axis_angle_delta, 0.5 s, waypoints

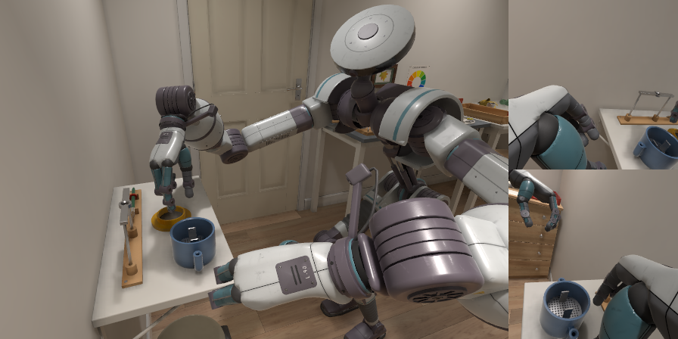R 811 150 995, -10 22 -97, 63 77 11, 39, tips 21 17 153, 22 99 155, 9 54 93. L 756 464 1014, 1 -70 -71, -100 -2 0, 36, tips 21 -30 154, 30 -86 155, 6 -86 155. Base. Camera 878 785 1352, -34 -84 -42, -93 38 1

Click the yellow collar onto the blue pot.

right position: 1.3 -8.0 -2.5; rotation: 0.38 0.31 -0.87 33.6; gripper: 5.9; thumb: 0.0 -1.3 0.0; index: 0.0 1.3 0.0; middle: 0.0 0.0 0.0
left position: 0.0 0.0 0.0; rotation: 0.73 0.58 -0.37 0.1; gripper: 3.6; thumb: 0.0 0.0 -0.1; index: 0.0 0.0 0.0; middle: 0.0 0.0 0.0
